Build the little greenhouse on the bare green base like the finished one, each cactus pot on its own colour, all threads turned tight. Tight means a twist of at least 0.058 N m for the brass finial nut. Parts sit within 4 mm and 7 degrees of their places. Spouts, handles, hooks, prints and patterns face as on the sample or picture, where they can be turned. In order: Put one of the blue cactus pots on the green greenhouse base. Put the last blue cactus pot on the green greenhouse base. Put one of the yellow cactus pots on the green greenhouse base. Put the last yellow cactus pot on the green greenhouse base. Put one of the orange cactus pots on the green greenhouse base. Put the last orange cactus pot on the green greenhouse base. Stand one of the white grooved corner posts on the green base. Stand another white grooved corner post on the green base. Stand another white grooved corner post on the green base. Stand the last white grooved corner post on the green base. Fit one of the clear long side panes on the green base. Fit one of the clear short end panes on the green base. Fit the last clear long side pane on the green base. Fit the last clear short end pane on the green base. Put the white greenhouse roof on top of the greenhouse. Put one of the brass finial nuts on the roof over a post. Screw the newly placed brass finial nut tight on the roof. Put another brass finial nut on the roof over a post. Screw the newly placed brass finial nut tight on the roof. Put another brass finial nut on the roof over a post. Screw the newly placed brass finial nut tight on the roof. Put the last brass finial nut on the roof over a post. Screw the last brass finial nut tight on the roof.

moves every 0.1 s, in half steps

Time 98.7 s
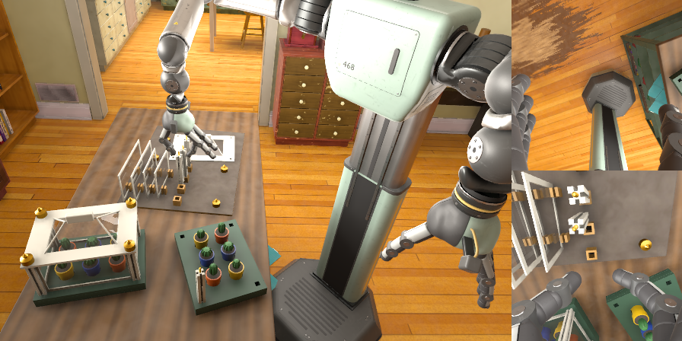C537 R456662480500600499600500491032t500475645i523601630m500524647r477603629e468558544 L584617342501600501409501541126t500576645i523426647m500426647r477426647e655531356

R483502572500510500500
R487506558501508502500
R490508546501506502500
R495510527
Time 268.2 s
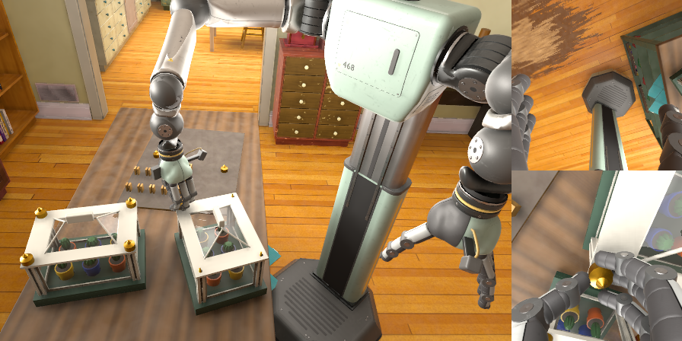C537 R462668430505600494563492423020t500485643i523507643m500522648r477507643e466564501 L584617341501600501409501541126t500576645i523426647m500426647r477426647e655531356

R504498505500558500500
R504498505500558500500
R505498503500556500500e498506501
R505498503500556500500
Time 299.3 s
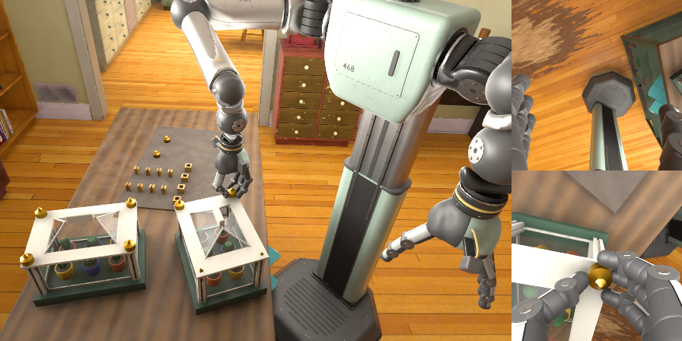C537 R497668442501600500578499562020t500483644i523510644m500521647r477510644e466567502 L584617341501600501409501541126t500576645i523426647m500426647r477426647e655531356

R499498506500610500500t500510497m500485496e499512508
R501498504500610500500
R501498504498610501500t500509497e499504506
R502498506498610501500m500487496e498492504
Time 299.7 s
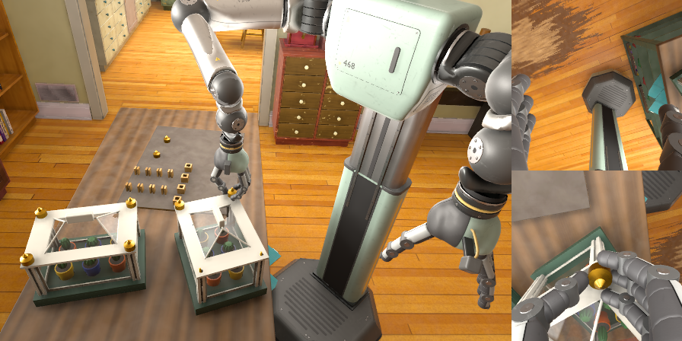C537 R497668443501600498597498475020t500483644i523510644m500521648r477510644e465569504 L584617341501600501409501541126t500576645i523426647m500426647r477426647e655530356

R502498506500610500500t500507498i500501501m500488497r500501501
R501498504499610498500t500506498i500502501m500489497r500502501
R501498504499610498500t500505498e499510508
R504498505500610500500t500504499i500502501m500490498r500502501e501492494
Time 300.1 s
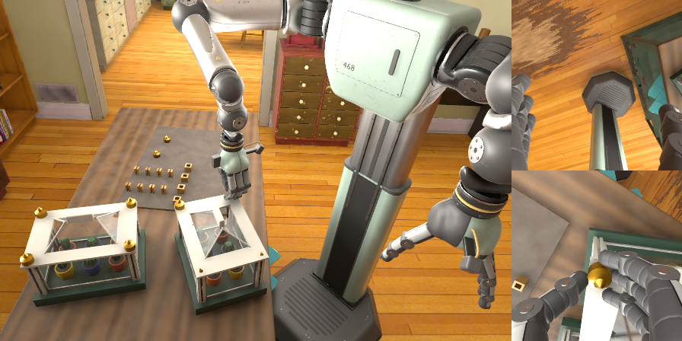C537 R497668443501600497547497412021t500483645i523511645m500521648r477512645e465570506 L584617341501600501409501541126t500576645i523426647m500426647r477426647e655531356

R504498505500610500500t500503499i500502501r500502501e501490492
R504500502500610500500t500503499m500491497r500502500
R504500502500610500500t500502499m500493498e500512497
R504498502499608498500t500501500m500497499r500500499e503492488
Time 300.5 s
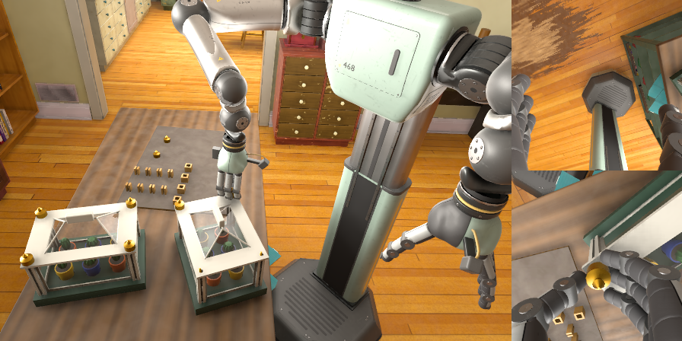C537 R498668443499600497467497406022t500481645i523513646m500520648r477514646e465570505 L584617341501600501409501541126t500576645i523426647m500426647r477426647e655531356

R502498503499606498500t500501500i500499500m500501500r500499500
R502498503500574500500t500501500i500500499r500500501e501500494
R502500503500532500500t500500499i500501500m500501500r500501501
Rt500499500i500502500m500501500r500502500
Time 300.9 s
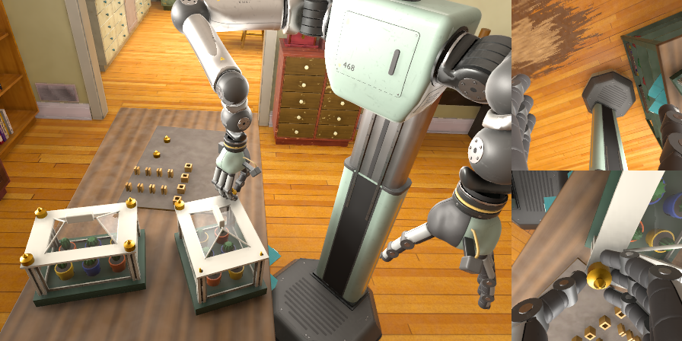C537 R498668443499600497430497428024t500481645i523513645m500522648r477514646e465569504 L584617341501600501409501541126t500576645i523426647m500426647r477426647e655531356

Rt500497500i500503500m500502500r500503500
Rt500494500i500508500m500506499r500507500
Rt500492500i500511501r500510501
Rm500503499
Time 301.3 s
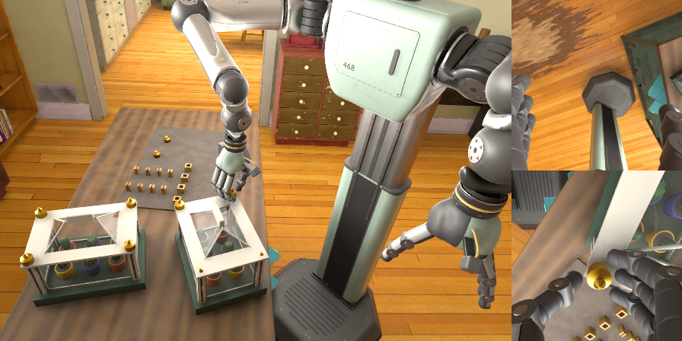C537 R498668443499600497431497428035t500475645i523521646m500527647r477522647e465569504 L584617341501600501409501541126t500576645i523426647m500426647r477426647e655531356

Ri500506501m500500499r500506500
hold
R500498503500474500500m500499500
R500496503500430500500
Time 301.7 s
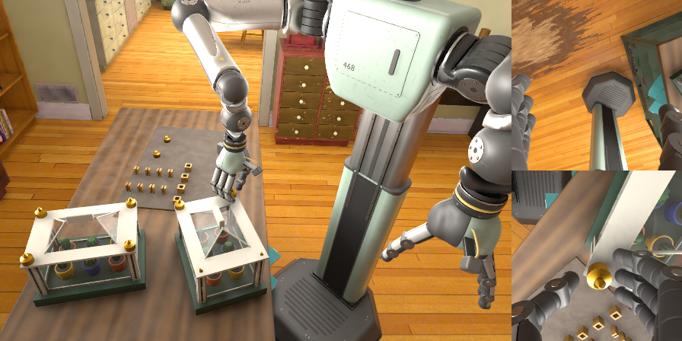C537 R498668443499600497442497419037t500472645i523525647m500527647r477526646e465569504 L584617341501600501409501541126t500576645i523426647m500426647r477426647e655531356

R498494501500402500500e501480494
R498494501500392500500
R498494501500390500500
R498496504500390500500e500480497
